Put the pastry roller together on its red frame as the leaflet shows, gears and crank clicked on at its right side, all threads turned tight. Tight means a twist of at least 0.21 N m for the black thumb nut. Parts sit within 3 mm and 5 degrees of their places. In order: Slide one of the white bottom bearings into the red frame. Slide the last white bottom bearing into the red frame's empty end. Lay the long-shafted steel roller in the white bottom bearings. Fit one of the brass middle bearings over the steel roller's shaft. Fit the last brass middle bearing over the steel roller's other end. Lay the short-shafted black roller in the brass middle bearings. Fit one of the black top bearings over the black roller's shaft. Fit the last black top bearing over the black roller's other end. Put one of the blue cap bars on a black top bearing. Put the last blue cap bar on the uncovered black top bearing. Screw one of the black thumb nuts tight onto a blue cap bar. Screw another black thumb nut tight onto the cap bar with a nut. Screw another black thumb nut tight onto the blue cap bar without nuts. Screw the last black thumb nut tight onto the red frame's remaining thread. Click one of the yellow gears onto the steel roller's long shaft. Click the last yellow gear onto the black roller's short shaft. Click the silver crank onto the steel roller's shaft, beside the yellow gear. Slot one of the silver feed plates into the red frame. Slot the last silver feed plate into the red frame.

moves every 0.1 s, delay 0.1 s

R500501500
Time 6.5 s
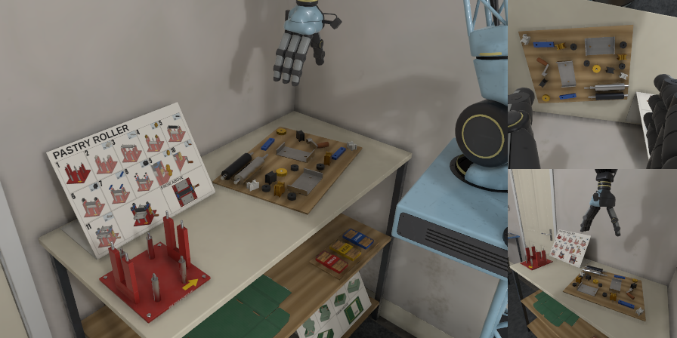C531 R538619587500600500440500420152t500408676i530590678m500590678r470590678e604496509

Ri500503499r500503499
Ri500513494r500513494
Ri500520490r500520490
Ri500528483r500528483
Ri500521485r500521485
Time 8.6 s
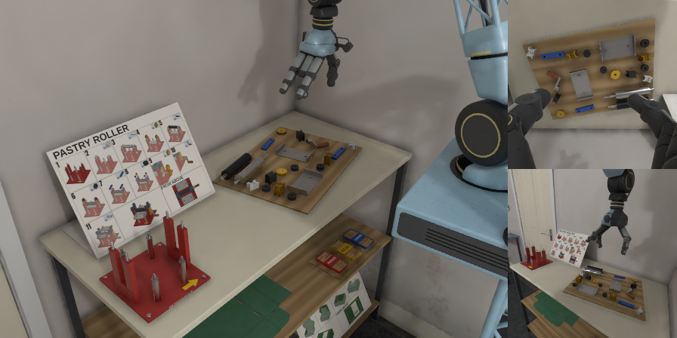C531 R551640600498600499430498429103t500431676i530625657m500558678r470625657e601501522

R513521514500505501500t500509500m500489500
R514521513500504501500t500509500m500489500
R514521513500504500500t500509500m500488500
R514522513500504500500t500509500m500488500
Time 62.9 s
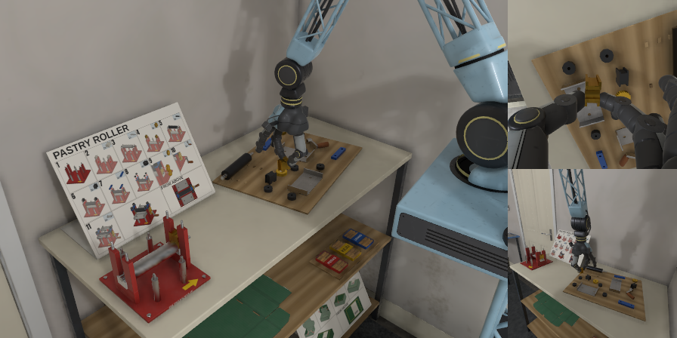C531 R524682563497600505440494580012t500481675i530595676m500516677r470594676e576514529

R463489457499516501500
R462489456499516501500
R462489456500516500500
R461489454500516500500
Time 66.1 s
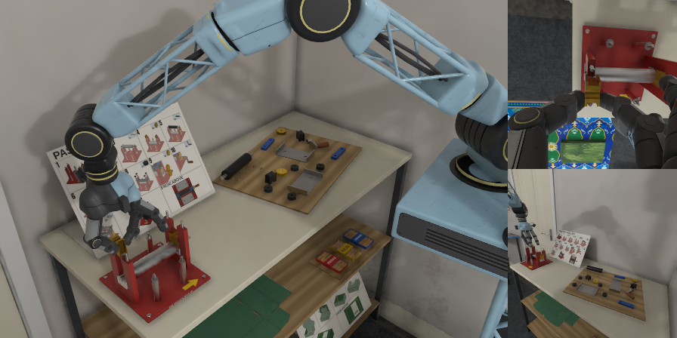C531 R429670455501600509567493574012t500481675i530595676m500516677r470594676e528543450

R500507501
R500507501
R500506500
hold
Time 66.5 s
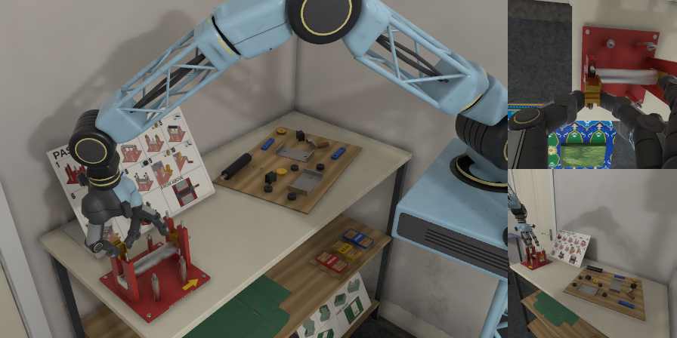C531 R429672454499600510567493574012t500481675i530595676m500516677r470594676e528543449

hold
hold
R500511501
R500523501
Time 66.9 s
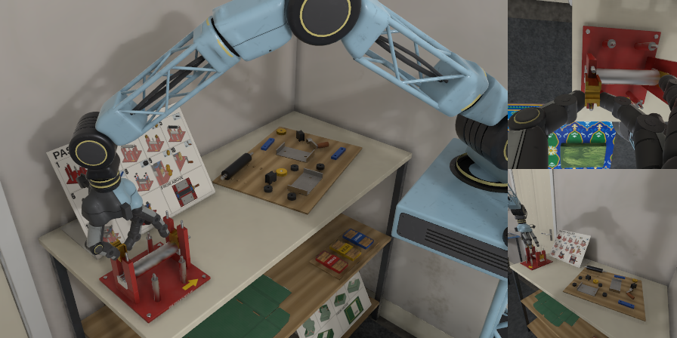C531 R429673454499600510567493574012t500481675i530595676m500516677r470594676e528544449

R501532500
R500532500t500525488i500499500m500459476
R501525500t500509497i500499500m500485494
R500516501t500499500i500501500m500499500
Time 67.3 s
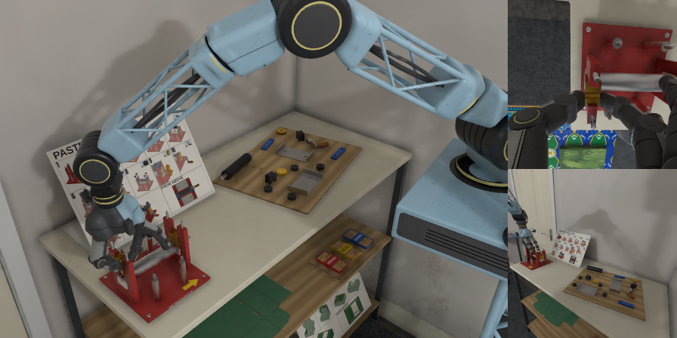C531 R429684454500600510567493574012t500480675i530595676m500516677r470594676e524550449

R500507500i500501500m500501500
hold
Rt500500499m500500499
Rt500498499m500501499
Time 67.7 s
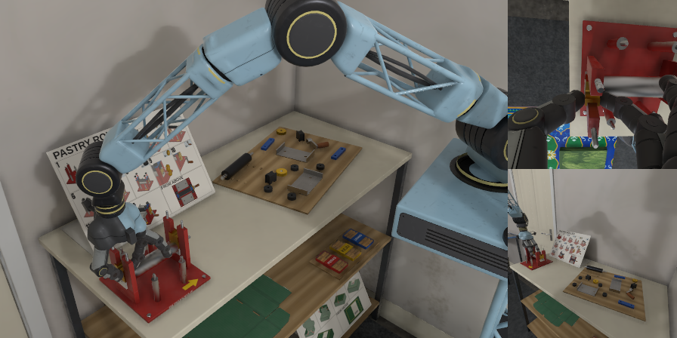C531 R429688454499600510567493574017t500478675i530596676m500519678r470594676e523552448

Rt500493500i500509495m500507499r500510495
R501496500t500491501i500517491m500508500r500519489
R501486500t500494501i500517490r500520488
R501473501t500498501i500516489m500502501r500519487
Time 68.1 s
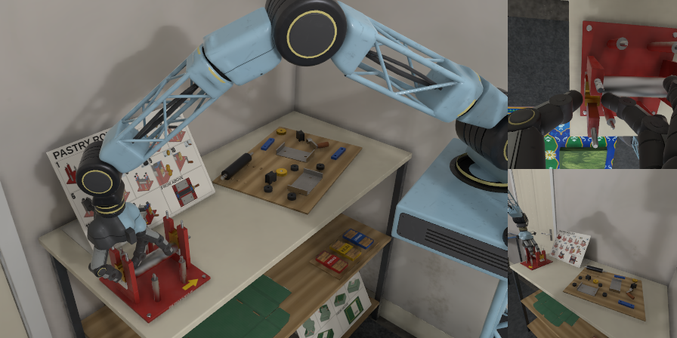C531 R429688454499600510567493574027t500473675i530604672m500524677r470603672e523551448

R501459503t500501501i500513490r500513491
R503456508500498500500t500496500i500510492m500505500r500508494
R506464515499494499500t500492500i500506495m500508500r500504497
R508478519499493499500
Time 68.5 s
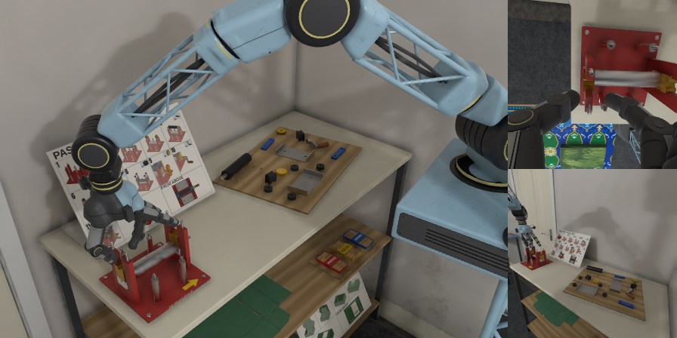C531 R429672456499599510567494574033t500471676i530621660m500527678r470623658e529543450

R507488519500494499500r500502498
R509492520500493500500i500501499m500502500
R511492528500489500500
R516490541499486499500
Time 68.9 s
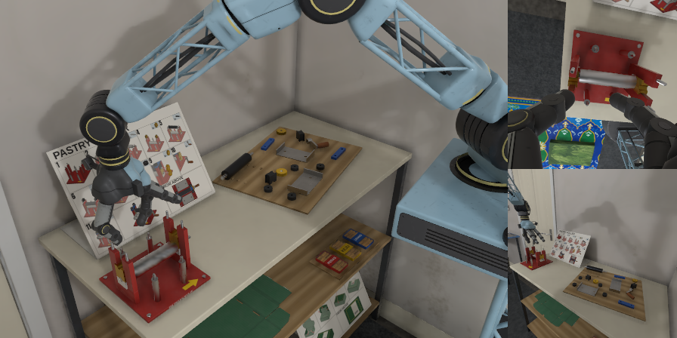C531 R433665463498600509559494581047t500463676i530624657m500534678r470623658e532536455

R521489553499482499500r500503497
R523489559499479499500e518476544
R524489561499479499500
R524489562499479499500
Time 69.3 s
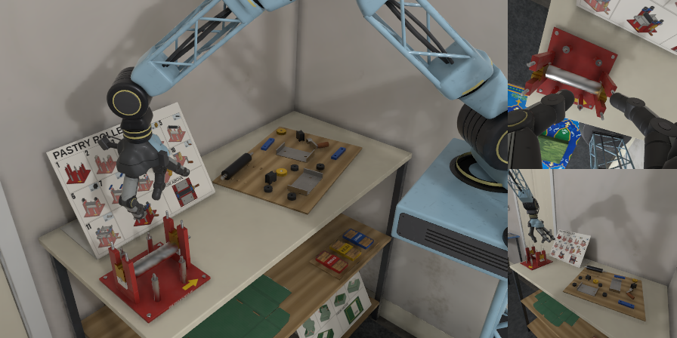C531 R441661484497600508536494593048t500463676i530624657m500535678r470623659e538527469

R525489561500478499500
R525489561500478499500
R524489561500479499500
R524490562500479499500
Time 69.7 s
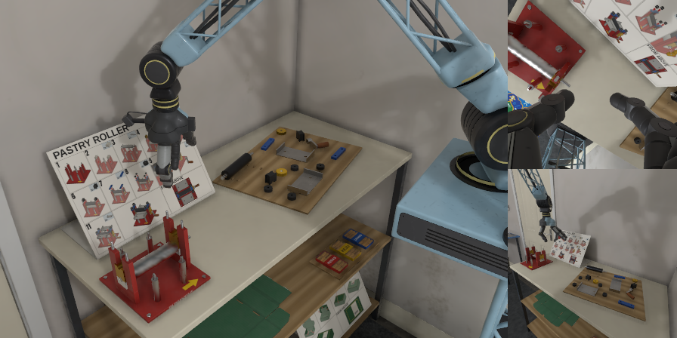C531 R452656509496600506505494600048t500463676i530624657m500535678r470623659e547520486

R524489561499479499500
R524489561499478498500
R524489562500478498500
R524490561500479499500
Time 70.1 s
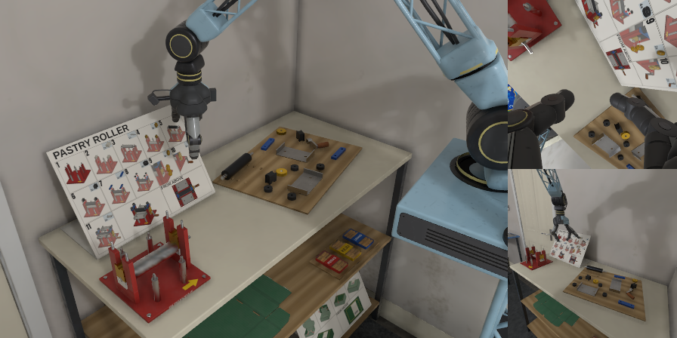C531 R462651535496600504474495596048t500463676i530624657m500535678r470623659e555516502

R524489561500479499500
R524489562500478499500e521499535
R523490561501478499500e521501534
R524492562501479499500
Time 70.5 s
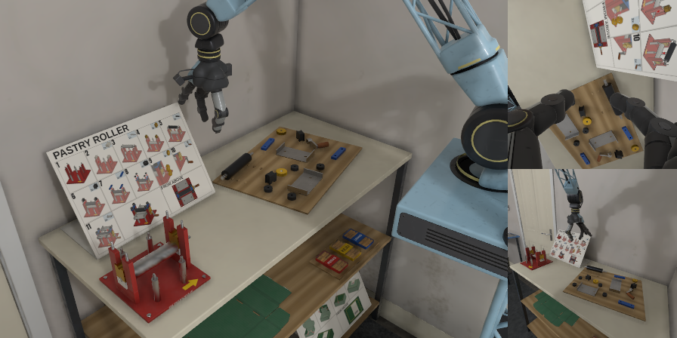C531 R473646561496600503444496583048t500463676i530624657m500535678r470623659e563516517

R525495561500479499500
R522506558500480499500
R519527549501483499500
R514547535501487500500
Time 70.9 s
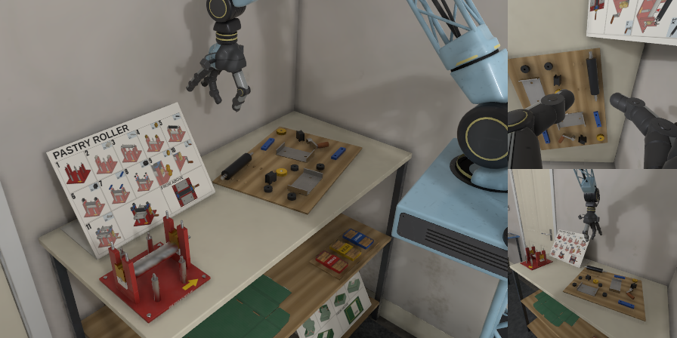C531 R483644586497600502422496562048t500463676i530624657m500535678r470623659e570519531

R507560519501493500500
R503565508
R500568500
R499566498500500501500
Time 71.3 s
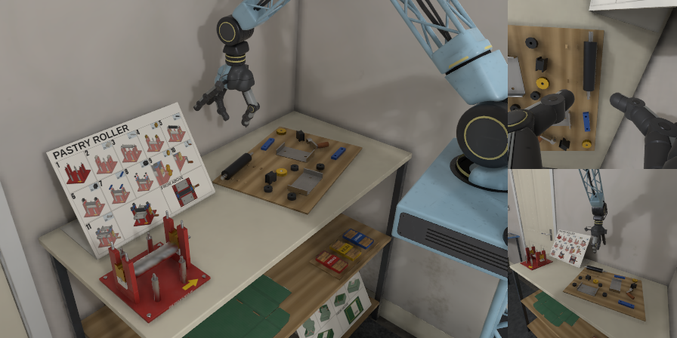C531 R487666597497600502415496552048t500463676i530624657m500535678r470623659e566530542

R500560498
R500549499
R500534499501500500500
R500519499
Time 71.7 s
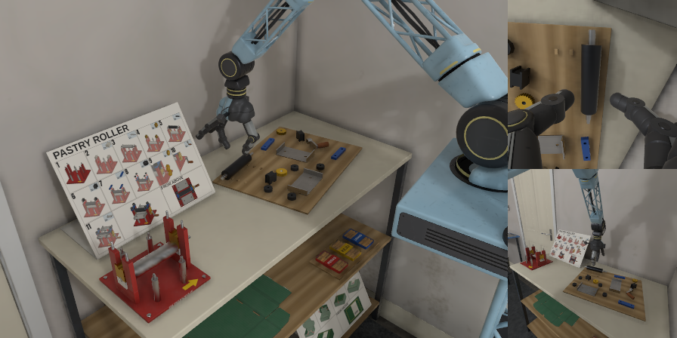C531 R487691596497600502414496552048t500463676i530624657m500535678r470623659e558542549

R500508499
hold
hold
R500507499
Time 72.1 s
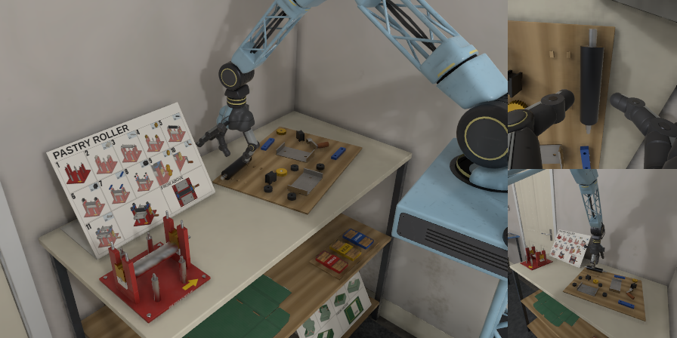C531 R487696596497600502414496552048t500463676i530624657m500535678r470623659e556545549

R501514499
R501518499
R501517500
R501515500
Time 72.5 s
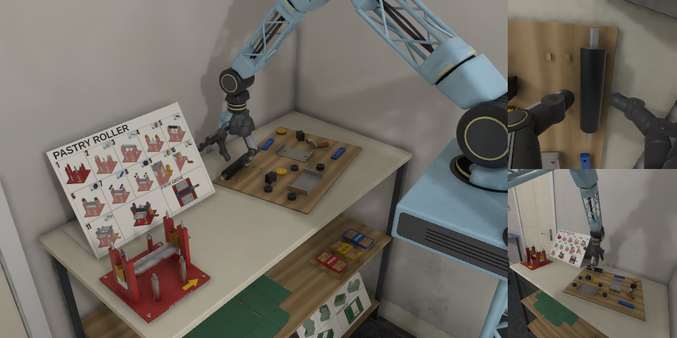C531 R487701596497600502414496552048t500463676i530624657m500535678r470623659e555547550

R500512500t500502500m500498500r500502498
R500508500t500505500m500495500
hold
R500502500t500505500m500495500
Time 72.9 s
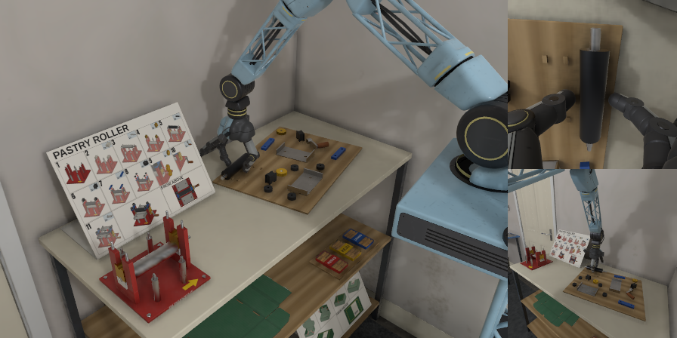C531 R487705596497600503414496552043t500466676i530624657m500532678r470622660e554550551

R500502500t500505500m500495500
R500503500t500505500m500495500
Rt500505500m500495500
R500502500t500499500m500499500
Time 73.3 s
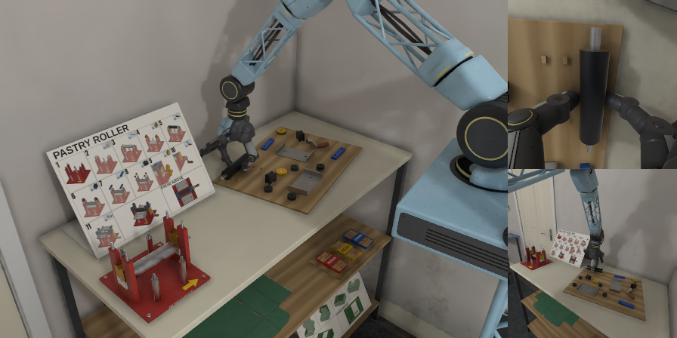C531 R487706596497600503414496552033t500471676i530624657m500527678r470621660e553551551

R500502500t500513496i500497503m500480493r500501499
Rt500526489i500494505m500461481r500498502
R500501500t500536483i500493506m500449469r500494505
Ri500492506r500492506
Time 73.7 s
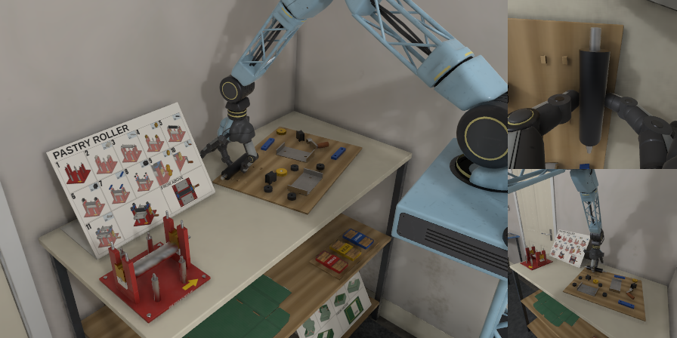C531 R487706596497600503414496552028t500473675i530621660m500524677r470620662e553551551

R500499500t500535483i500492506m500449469r500492506
R500491500i500492506m500449470r500493505
R500481500i500492505r500493504
R500477500i500492505r500494504
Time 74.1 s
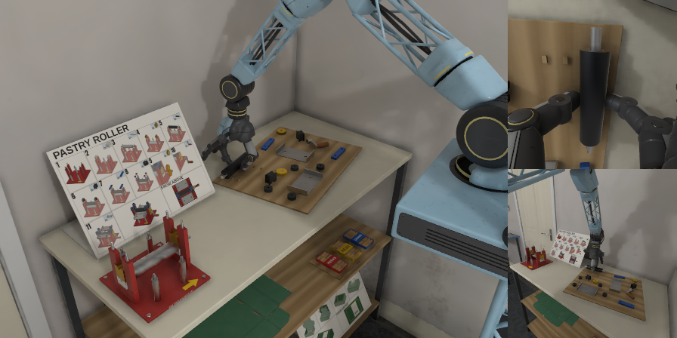C531 R487704596497600503414496552027t500473675i530611667m500524677r470611668e554550551

R500479500i500492505r500495503
R500488500i500492505r500494503
Ri500492504r500496502
Rr500496502
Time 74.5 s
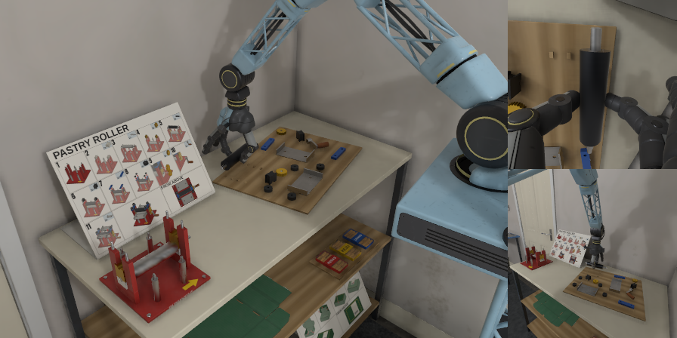C531 R487697596497600503414496552027t500473675i530602673m500524677r470602673e556545549

Ri500496502r500496502
R500497499i500497501
R500488499
R500476500i500498501r500497501
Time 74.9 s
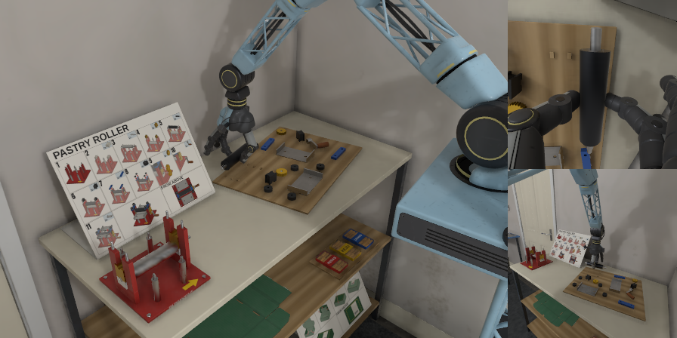C531 R487696596497600502414496552027t500473675i530596676m500524677r470599675e556545549

R500459501e517476493
R501445500
R501435500r500498500
R500432499
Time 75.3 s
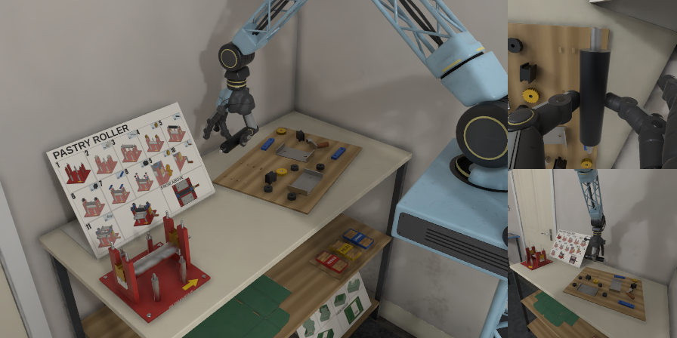C531 R487678596496600503414496552027t500473675i530595676m500524677r470596676e562536546

R498431497
R496433491
R491444473499501499500
R484458456499502499500
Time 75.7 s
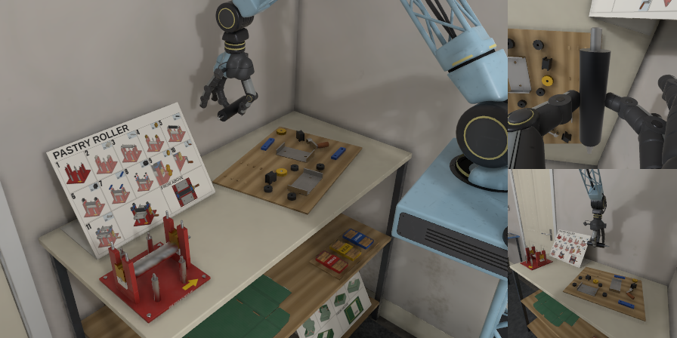C531 R486650593496600503415495552027t500474675i530595676m500524677r470594676e570523537

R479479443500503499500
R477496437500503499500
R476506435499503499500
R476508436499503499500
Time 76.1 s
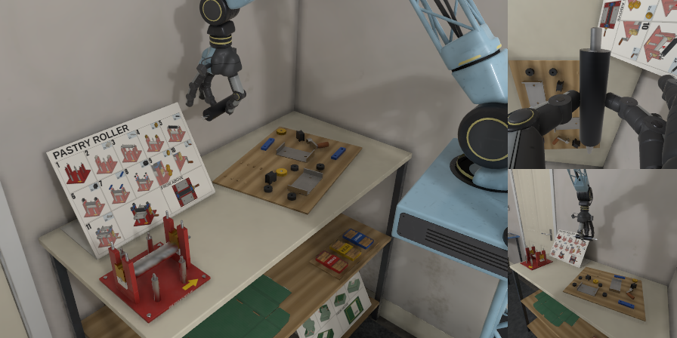C531 R477643569497600502417497555027t500474675i530595676m500524677r470594676e569516524

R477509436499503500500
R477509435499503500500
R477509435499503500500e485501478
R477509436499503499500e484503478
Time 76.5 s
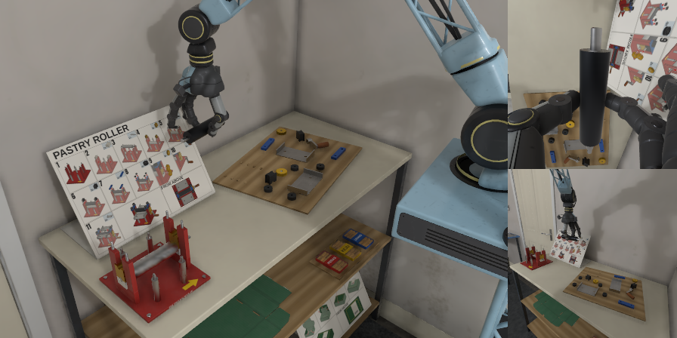C531 R467646542498600501420498559027t500474675i530595676m500524677r470594676e562515514

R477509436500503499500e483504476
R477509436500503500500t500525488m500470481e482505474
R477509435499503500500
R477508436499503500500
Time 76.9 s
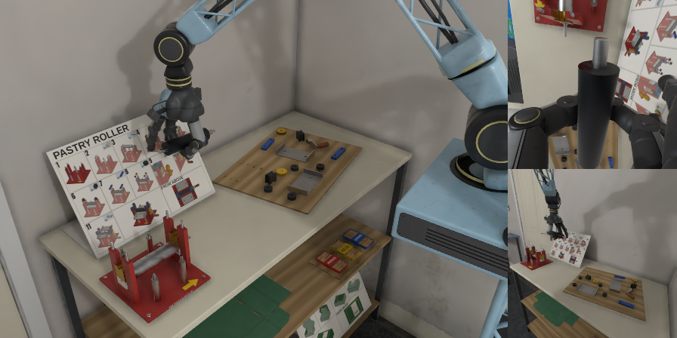C531 R457651515499600501422498563000t500487671i530595676m500503670r470594676e554518504

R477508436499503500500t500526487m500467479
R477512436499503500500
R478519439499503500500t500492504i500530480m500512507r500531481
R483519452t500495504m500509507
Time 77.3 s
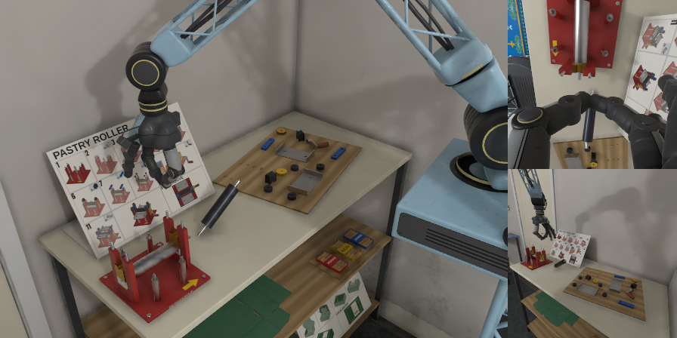C531 R446654488500600500425500567000t500487672i530596676m500504671r470595675e545522492

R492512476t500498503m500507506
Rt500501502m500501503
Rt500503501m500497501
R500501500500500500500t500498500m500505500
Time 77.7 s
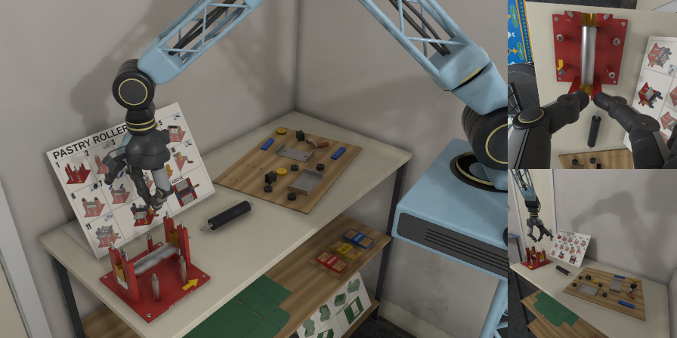C531 R443658479500600500426500567004t500484676i530624657m500511678r470624657e540527486

Rt500494500m500509500
Rt500490500m500513500
Rt500488500m500512500
Rt500488500m500512500
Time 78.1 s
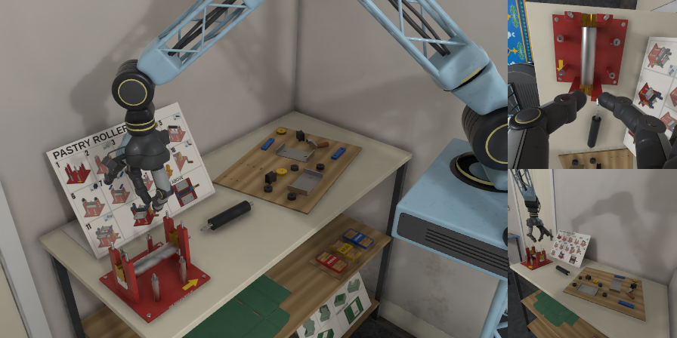C531 R443658479500600500426500567019t500478676i530624657m500520678r470625657e539527486

Rt500488500m500512500
Rt500490500m500510500
Rm500506500
hold
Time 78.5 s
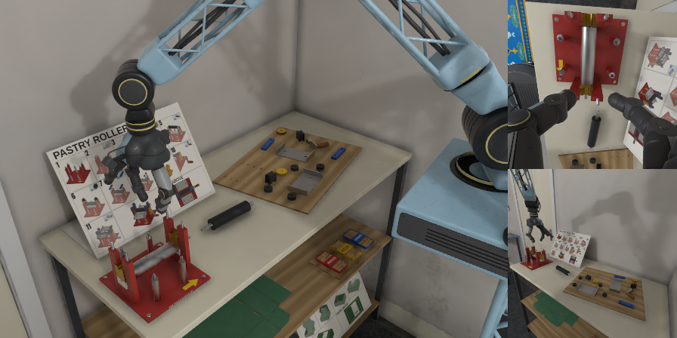C531 R443658479500600500426500567045t500465676i530624657m500533678r470625657e540527486

hold
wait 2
R506506507
R513512516500501500500
R522520529500502500500
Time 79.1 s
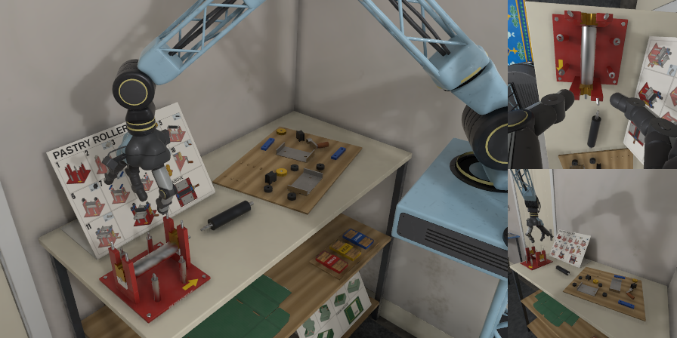C531 R444659480500600500426500567049t500463676i530624657m500535678r470625657e540526487

R528526537500502501500
R533532543501503501500
R535533546501503501500
R536534547501503500500
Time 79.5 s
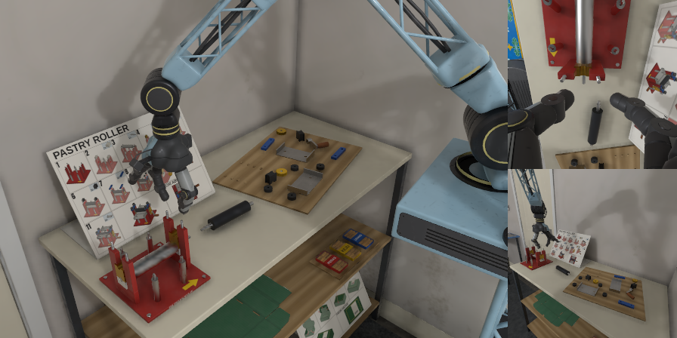C531 R455669494499600501428499570049t500463676i530624657m500535678r470625657e543525493

R536533548500503500500
R536534547500503501500
R536533546501503501500
R534531543501503500500
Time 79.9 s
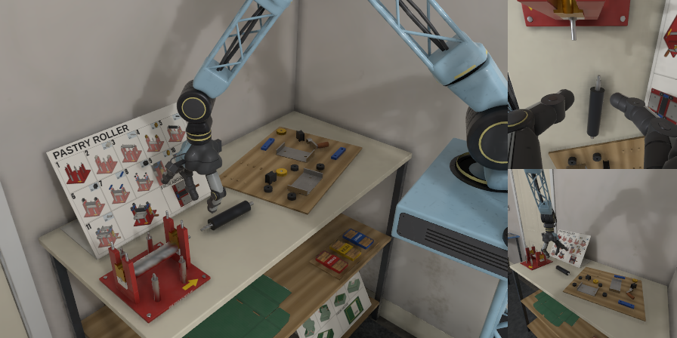C531 R470683514498600501431498573049t500463676i530624657m500535678r470625657e544526503

R528527537501502500500
R521520527501502500500
R514513517
R507506508
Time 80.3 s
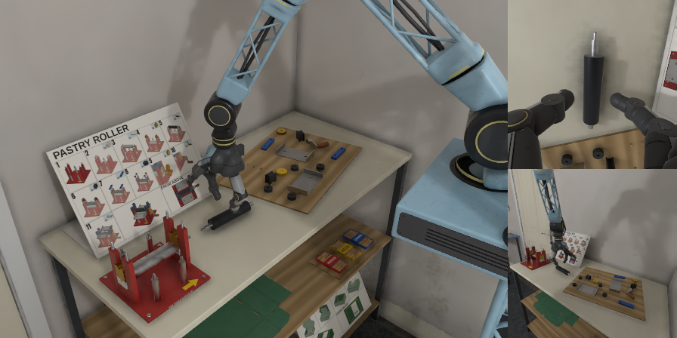C531 R482694529498600503434497575049t500463676i530624657m500535678r470625657e545529511

hold
R499501500
hold
hold
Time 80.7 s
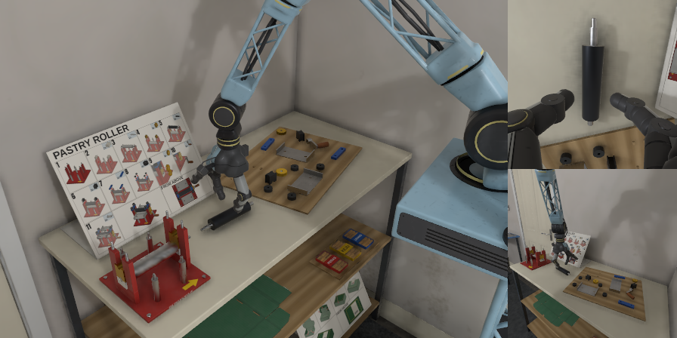C531 R484696531498600503434497575049t500463676i530624657m500535678r470625657e545529513

hold
R500509500500499501500
R500517500
R500522500500499500500
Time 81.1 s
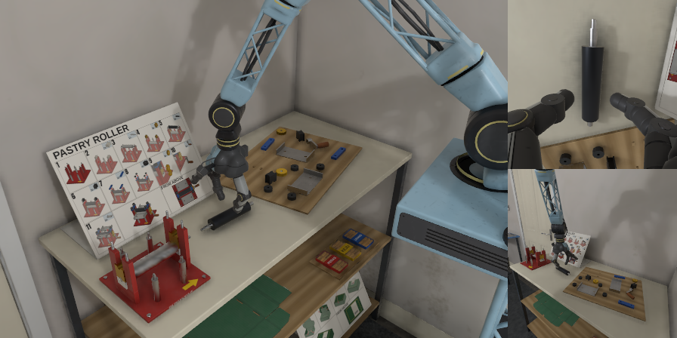C531 R484697531498600503434496575049t500463676i530624657m500535678r470625657e544530513

R499521500
R500518500
R501515500t500502500m500498500e496507506
R500509501t500505500m500495500e500503506
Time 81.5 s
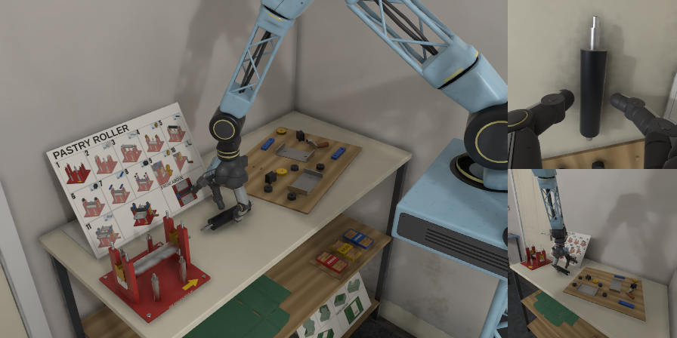C531 R484705531498600503433496574049t500463676i530624657m500535678r470625657e540536514

R500504501t500505500m500495500e501500502
R500502499t500505500m500495500e501499499
R500502499t500505500m500495500e501499499
R501503500t500505500m500495500e501499500
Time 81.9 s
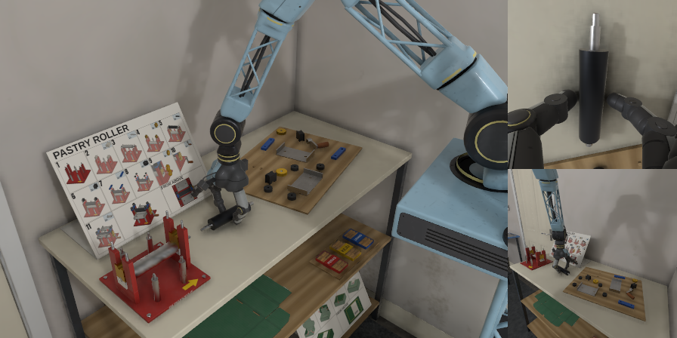C531 R484707531497600503433496574039t500468676i530624657m500530678r470625657e539537515

Rt500505500m500495500e501499500
R500503500t500501500m500499500
Rt500513495i500497503m500479492r500498502
R500502500t500526489i500495505m500460480r500495505
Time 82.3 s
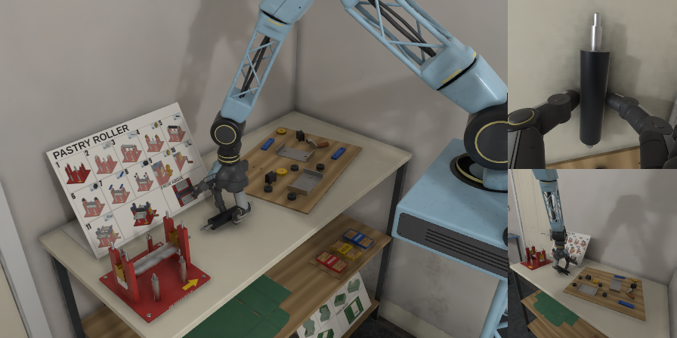C531 R484708531497600503433496574032t500471676i530624657m500527678r470625657e539538516

Rt500536482i500493506m500448468r500491508
Rt500535483i500492506m500449470r500491507
R500498500t500535483i500492506m500449470r500492506
R500490500i500492506r500492506
